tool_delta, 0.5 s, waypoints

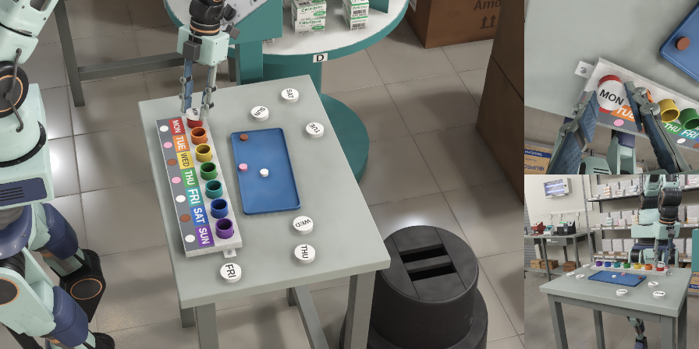R -166 1265 1483, -15 96 -24, 83 -1 -56, 39. Camera 1329, -1 71 71, 100 1 0

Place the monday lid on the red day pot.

R497499507501532500492
